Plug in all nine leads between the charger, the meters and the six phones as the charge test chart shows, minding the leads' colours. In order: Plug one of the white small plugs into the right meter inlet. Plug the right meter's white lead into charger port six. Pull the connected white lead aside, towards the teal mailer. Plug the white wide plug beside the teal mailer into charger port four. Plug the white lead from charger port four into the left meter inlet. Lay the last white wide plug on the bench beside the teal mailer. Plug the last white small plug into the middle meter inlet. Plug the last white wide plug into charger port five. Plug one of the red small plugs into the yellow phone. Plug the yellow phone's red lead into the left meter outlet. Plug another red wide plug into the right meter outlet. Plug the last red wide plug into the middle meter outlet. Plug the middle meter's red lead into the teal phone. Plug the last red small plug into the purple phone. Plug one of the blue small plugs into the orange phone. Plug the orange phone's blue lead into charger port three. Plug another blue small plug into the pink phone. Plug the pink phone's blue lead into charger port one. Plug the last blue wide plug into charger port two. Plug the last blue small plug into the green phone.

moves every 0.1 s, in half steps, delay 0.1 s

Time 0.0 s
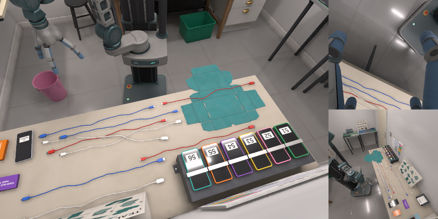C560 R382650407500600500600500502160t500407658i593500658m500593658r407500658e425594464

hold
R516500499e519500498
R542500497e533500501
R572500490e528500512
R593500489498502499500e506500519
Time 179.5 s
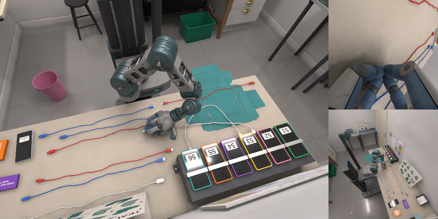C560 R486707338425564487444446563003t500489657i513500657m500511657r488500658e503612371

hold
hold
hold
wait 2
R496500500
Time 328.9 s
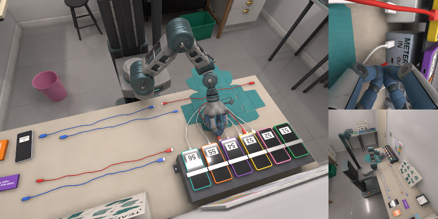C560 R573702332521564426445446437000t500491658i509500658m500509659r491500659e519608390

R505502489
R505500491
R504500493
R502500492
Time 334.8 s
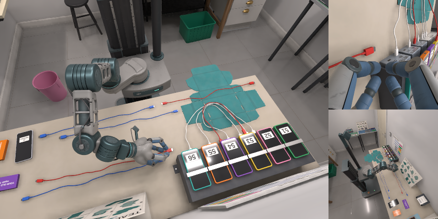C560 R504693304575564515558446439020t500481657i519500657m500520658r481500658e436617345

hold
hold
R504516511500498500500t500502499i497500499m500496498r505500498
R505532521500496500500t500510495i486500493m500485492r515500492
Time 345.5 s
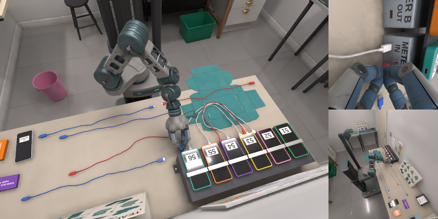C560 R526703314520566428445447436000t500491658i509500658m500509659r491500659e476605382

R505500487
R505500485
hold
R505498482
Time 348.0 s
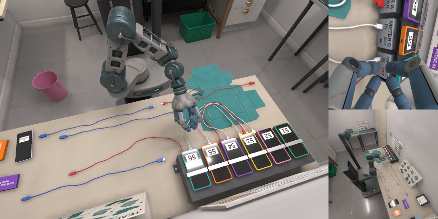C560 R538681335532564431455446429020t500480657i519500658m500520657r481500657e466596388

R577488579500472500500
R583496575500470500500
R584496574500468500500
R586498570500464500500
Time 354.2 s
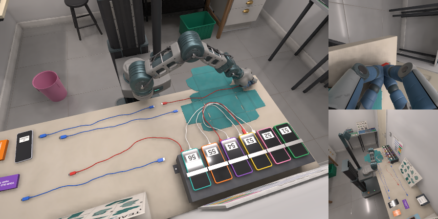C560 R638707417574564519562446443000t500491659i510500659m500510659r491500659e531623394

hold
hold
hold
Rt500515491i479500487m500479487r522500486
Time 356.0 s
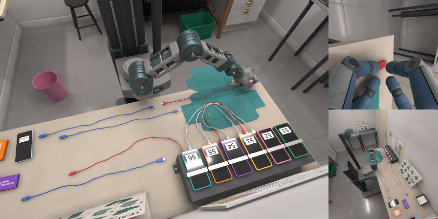C560 R637701415574564519562446443022t500479658i519500658m500520658r479500658e529620392

R490458470r501500500e474484480
R494468477e477492484
R497484487e488494492
hold
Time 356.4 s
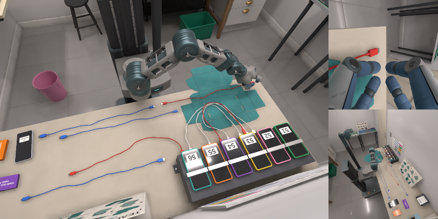C560 R636695411574564519561446443020t500480658i519500658m500520658r480500658e525618389

hold
hold
R504516515t500501500i499500500m500499500r501500500
R509536531t500506497i491500496m500492496r509500496
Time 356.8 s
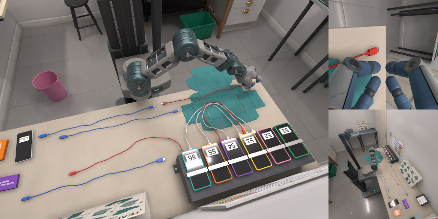C560 R636696411574564519562446443020t500480658i519500658m500520658r480500658e526618390

R510544534t500503500i497500500m500497500r503500500
R509540522t500507497i490500495m500490495r510500495
R505532512t500511494i483500490m500483490r517500490
R504522504t500499501i503500502m500502502r498500502
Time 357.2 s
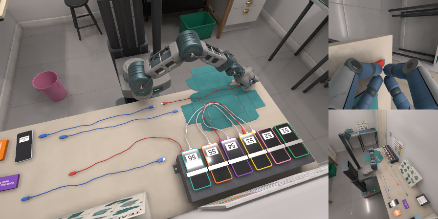C560 R638704417574564519562446443004t500488655i510500654m500511654r489500654e530623393

R501512498i506500503r494500503
hold
hold
Rm500501500r499500501
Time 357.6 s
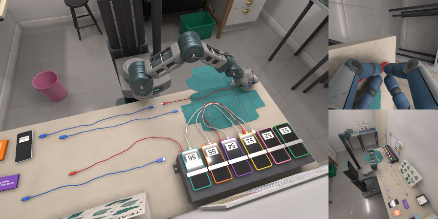C560 R638706417574564519562446443013t500484658i516500657m500516657r483500658e531623393

hold
R500500500
hold
R500502500
hold
Rt500505500i496500500m500495500r506500500
hold
Rt500505500i496500500m500495500r506500500
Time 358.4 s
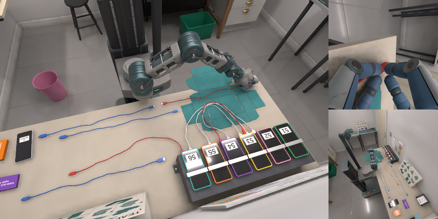C560 R638706417574564519562446443009t500486658i515500657m500514657r486500658e531624393

Rt500506500i496500501m500495500r506500500
Rt500506500i495500500m500495500r507500499
Rt500506499i494500500m500494500
Rt500504498i497500498m500497498r504500498
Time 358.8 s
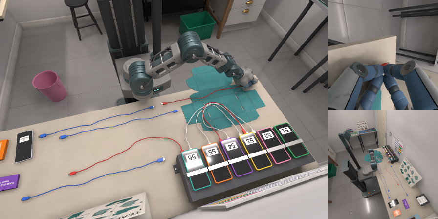C560 R638706417574564519562446443002t500490659i512500659m500512659r489500659e531624393

Rt500515492i480500489m500480488r521500488
Rt500525484i465500475m500465474r536500474
Rt500531477i457500464m500457463r544500462
Rm500458464
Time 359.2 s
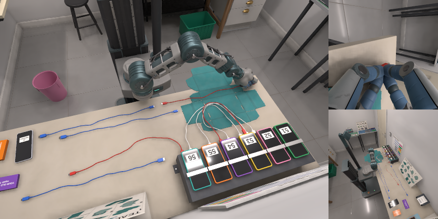C560 R638706417574564519562446443000t500492658i510500658m500509658r490500659e531624393

hold
hold
hold
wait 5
R499496502
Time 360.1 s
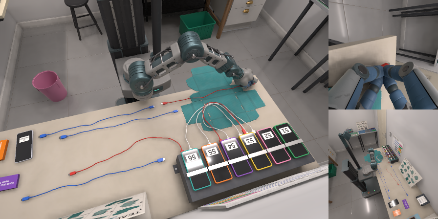C560 R638706417574564519562446443000t500492658i510500658m500508658r490500659e531624393

R499492502
R500486500
R498478495
R494472490
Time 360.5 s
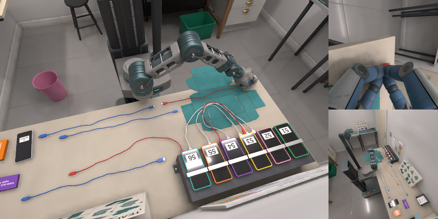C560 R638704417574564519562446443000t500492658i510500658m500508658r490500659e530622393

R489468486
R489468486
R494478490
hold
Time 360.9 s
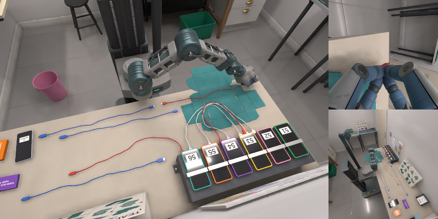C560 R636698414574564519561446443000t500492658i510500658m500508658r490500659e527619391

hold
R500500500
hold
R499498497500504500500
R500492491500512500500
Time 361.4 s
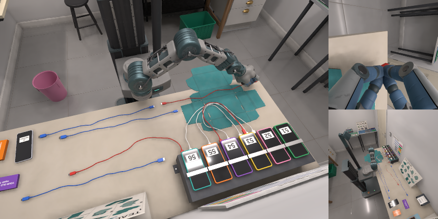C560 R636697414574564518561446442000t500492658i510500658m500508658r490500659e527618392

R499486488500520500500
R499484484500526500500
R500484482500528500500
R499482479500528500500
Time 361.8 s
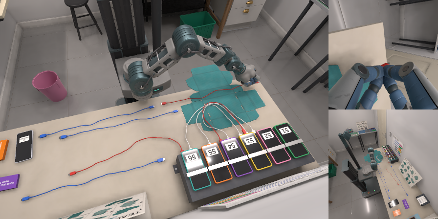C560 R636695410576564506551446433000t500492658i510500658m500508658r490500659e525616395

R498482481500530500500
R497484480500530500500
R498484481498530499500
R497482479498530499500
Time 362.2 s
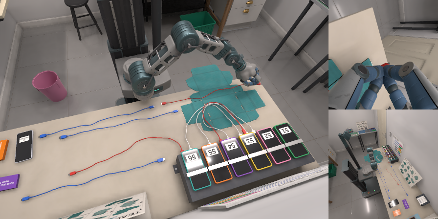C560 R636691405576564490535446423000t500492658i510500658m500508658r490500659e525615399

R495482479500530500500
R493484479499530502500
R491486478499530502500
R489486477498530499500
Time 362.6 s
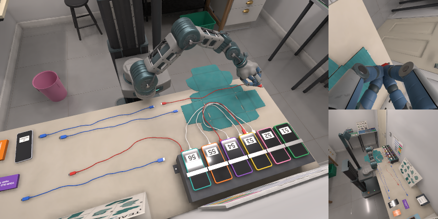C560 R634688400572565474519446418000t500492658i510500658m500508658r490500659e526614404

R485488477498530499500
R482488478500530500500
R482488478500530500500
R480486477499530502500
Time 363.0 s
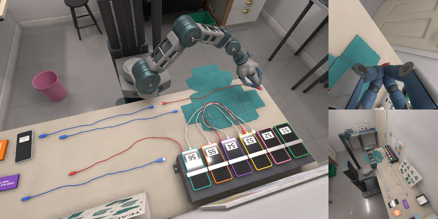C560 R631685395565564459500447416000t500492658i510500658m500508658r490500659e527615407

R475486478499528502500
R472488479498528499500e507510517
R470488476498530499500
R470488476500530500500
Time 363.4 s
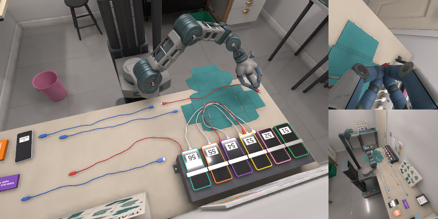C560 R625682390555564447483446417000t500492658i510500658m500508658r490500659e529616411

R467488477499530502500
R463488475499530502500
R461488476500530500500
R457490474500530500500
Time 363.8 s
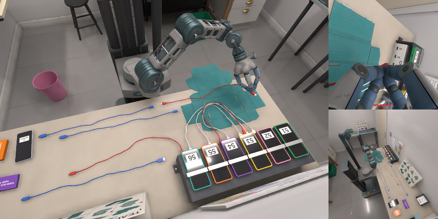C560 R617680384542565437466446423000t500492658i510500658m500508658r490500659e530616413

R454490472499530502500
R452492471499530502500
R448494469498530499500
R441496466498530499500
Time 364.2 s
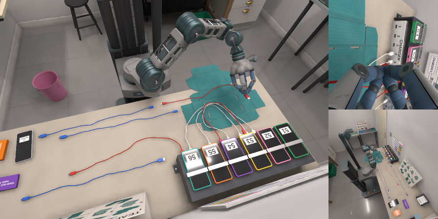C560 R606678378528564429450446432000t500492658i510500658m500508658r490500659e531615414

R436496463499530502500e495488493
R432498461499530502500e493476492
R430502460499530502500e492472489
R430502460500530500500e491478487
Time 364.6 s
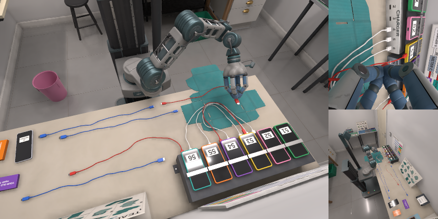C560 R592678370512564424437446444000t500492658i510500658m500508658r490500659e529611412

R428502457500530500500e492474485
R426504456502528501500e489474481
R426504456501526503500e482478478
R423506452500524500500
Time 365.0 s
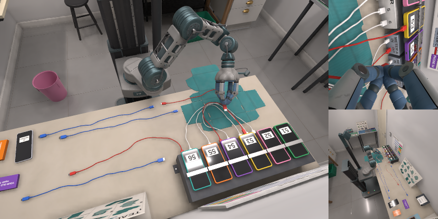C560 R576678361497564424427446457000t500492658i510500658m500508658r490500659e526606407

R425508449500520500500
R426508447500512500500
R428512443
R430520442502494501500
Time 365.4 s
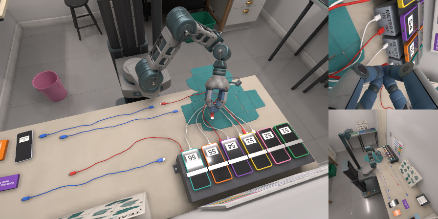C560 R561681350490564424423446465000t500492658i510500658m500508658r490500659e517603400

R437530443501486503500
R441538443500478500500
R452546444500474500500
R464548446502472501500
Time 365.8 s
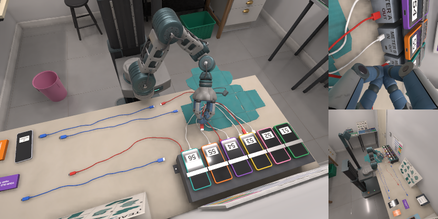C560 R549688338500564423429446455000t500492658i510500658m500508658r490500659e504600392

R480548452502472501500
R494546459503470499500
R500542469501472498500
R505534478501478498500
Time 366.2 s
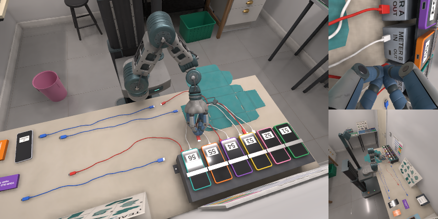C560 R546698329515564425440446441000t500492658i510500658m500508658r490500659e500601387

R505522485500484500500
hold
hold
hold
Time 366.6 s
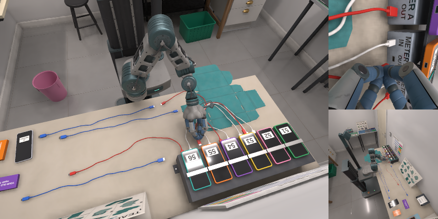C560 R547701327521564426444446437000t500492658i510500658m500508658r490500659e501602386

hold
R507502495
R513506488e502510492
R513508487
R509506487
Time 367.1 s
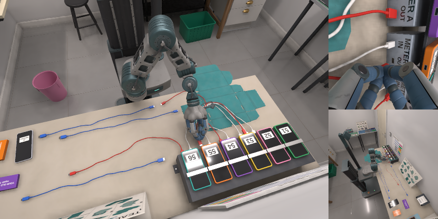C560 R549702325521564426444446437000t500492658i510500658m500508658r490500659e501604385

R508502488
R505500491
R502498492
R502500492
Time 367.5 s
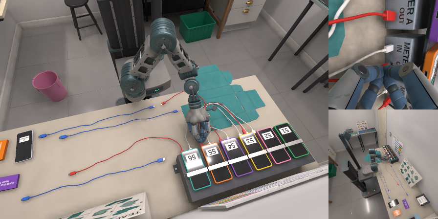C560 R550702323521564426444446437000t500492658i510500658m500508658r490500659e502604384

R502500492
R501500494
R501500494
R502500492
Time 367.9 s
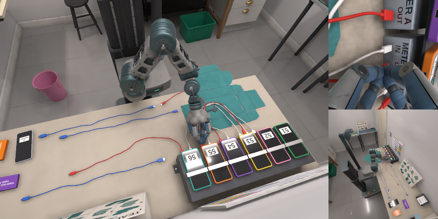C560 R551702322521564426444446437000t500492658i510500658m500508658r490500659e502604383

R503500490
R504498488
hold
hold
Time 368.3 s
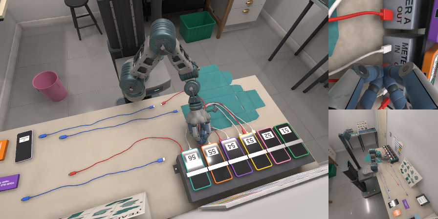C560 R551702321520565427444446437000t500492658i510500658m500508658r490500659e502604383

hold
hold
R503500490
R502500487
R504500484
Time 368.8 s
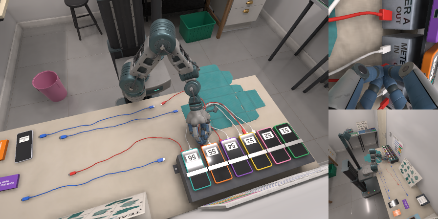C560 R551702321520565427445446437000t500492658i510500658m500508658r490500659e502604383

R505500482
R505500482t500528479i461500468m500462468r542500465
R504500484t500527481i462500470m500463470r541500467
Rt500528480i461500469m500462469r542500466
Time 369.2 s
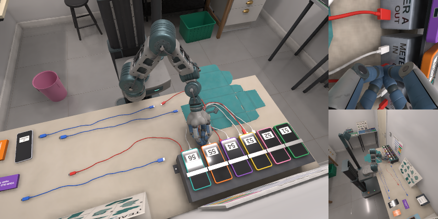C560 R551702320520565427445446437000t500492658i510500658m500508658r490500659e502604382

Rt500527482i463500471m500464471r540500469
R504502488t500523485i467500476m500468476r535500474
Rt500520488i472500482m500473482r531500480
Rt500516491i478500486m500478486r525500484
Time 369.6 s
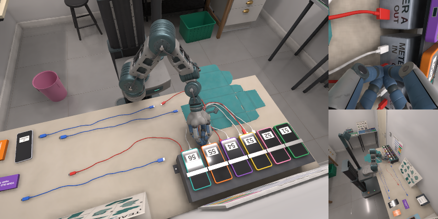C560 R551702320520565427444446437000t500492658i510500658m500509658r490500659e502604382

Rt500512494i483500491m500484491r519500489
R502502492t500509496i489500494m500490494r514500493
R502502496t500508496i490500495m500491495r512500494
R500502500t500504497i494500496m500495496r508500495
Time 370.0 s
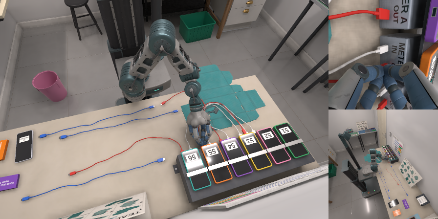C560 R551702320521565427444446437000t500491659i511500659m500510658r489500660e502604382

Rt500496498i502500498m500503498r498500497
R500502500t500490499i507500499m500508499r492500498
R499500502i507500499m500508499
R499494506t500493500i506500500m500507500
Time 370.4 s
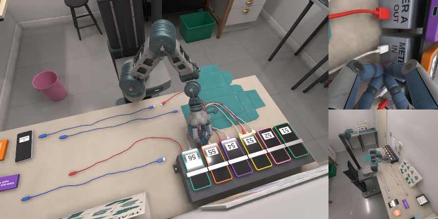C560 R551702320521564426444446437014t500483657i516500657m500516657r484500658e502604382

R497488510r497500500
R495480518
R492470525500502500500
R486458540500508500500
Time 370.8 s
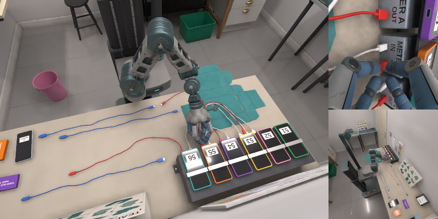C560 R550698323521564426444446437020t500480657i519500658m500520657r481500658e499602384

R478452552500514500500
R472450569500522500500
R468454580500530500500
R466470586499534502500
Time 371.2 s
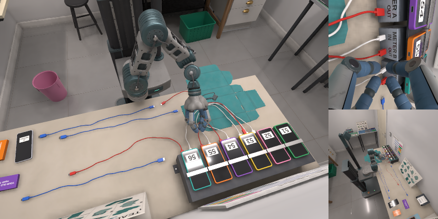C560 R544688337511564424435447446021t500480657i520500658m500520657r481500658e493598390

R465488588499538502500
R466498581499540502500
R467502573501540503500
R468504567501540503500
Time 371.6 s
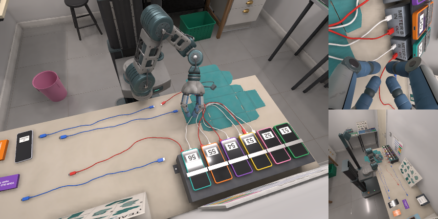C560 R536686354490564424424446464021t500480657i520500658m500520657r481500658e498599397

R468504564499540502500
R467504562500540500500
R465504561502540501500
R460504561502540501500
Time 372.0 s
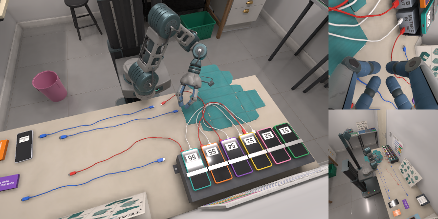C560 R529687367470565430417446486021t500480657i520500658m500520657r481500658e504601403

R458506562499540502500
R451510561499538502500
R447514561502538501500
R443520556502538501500
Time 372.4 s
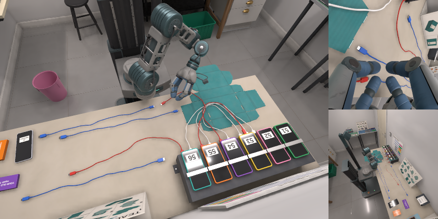C560 R519689380453564440416446509021t500480657i520500658m500520657r481500658e505603406

R443524552502538501500
R450522542502532501500e474526503
R462516530502524501500e478524504
R478510516e487516504
